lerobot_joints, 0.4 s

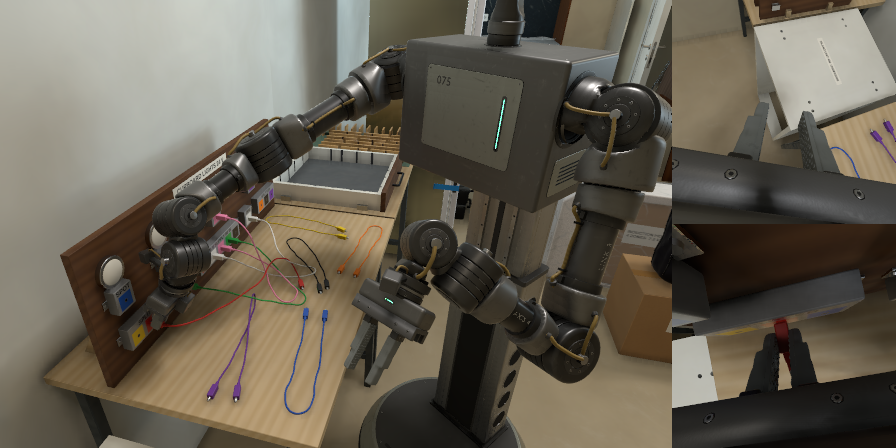R joints 66 11 -72 33 -61 -49 149, 710 -300 915, 29 -39 -88, -80 -60 0, 12. L joints 19 10 -22 125 -20 -103 50, 542 181 1068, 66 9 -75, 13 -99 0, 32. Torso joints 886. Base. Camera 858 527 1572, -53 -69 -49, -79 61 0
{"right_j1.pos": 66.3, "right_j2.pos": 11.4, "right_j3.pos": -71.8, "right_j4.pos": 33.1, "right_j5.pos": -61.0, "right_j6.pos": -49.0, "right_j7.pos": 148.8, "right_grip.pos": 11, "left_j1.pos": 19.5, "left_j2.pos": 9.7, "left_j3.pos": -22.4, "left_j4.pos": 124.6, "left_j5.pos": -20.3, "left_j6.pos": -103.5, "left_j7.pos": 49.7, "left_grip.pos": 29, "t1.pos": 886.2, "forward.pos": 0.0, "left.pos": 0.0, "turn_left.pos": 0.0}

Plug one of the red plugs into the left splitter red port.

{"right_j1.pos": 66.0, "right_j2.pos": 11.3, "right_j3.pos": -72.0, "right_j4.pos": 33.7, "right_j5.pos": -60.7, "right_j6.pos": -49.6, "right_j7.pos": 149.3, "right_grip.pos": 0, "left_j1.pos": 19.5, "left_j2.pos": 9.7, "left_j3.pos": -22.5, "left_j4.pos": 124.5, "left_j5.pos": -20.3, "left_j6.pos": -103.5, "left_j7.pos": 49.8, "left_grip.pos": 29, "t1.pos": 886.1, "forward.pos": 0.0, "left.pos": 0.0, "turn_left.pos": 0.0}
